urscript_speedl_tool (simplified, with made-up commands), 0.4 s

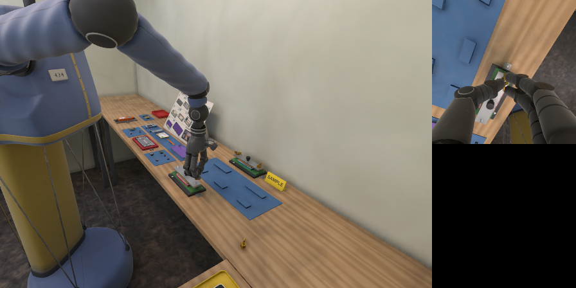R -55 521 859, -1 100 -1, -53 -1 -85, 0, tips 0 -10 176, 15 11 177, -15 11 178. Base. Camera 1422, 2 41 91, 100 -5 0

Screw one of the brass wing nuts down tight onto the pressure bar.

speedl(in_tool([-0.014, -0.002, 0.030, 0.00, 0.01, -0.03]), a=5)
rq_move(255)
set_thumb([0.000, 0.000, 0.000])
set_index([0.000, 0.000, 0.000])
set_middle([0.000, -0.003, -0.001])
set_base([0.000, 0.000, 0.000])
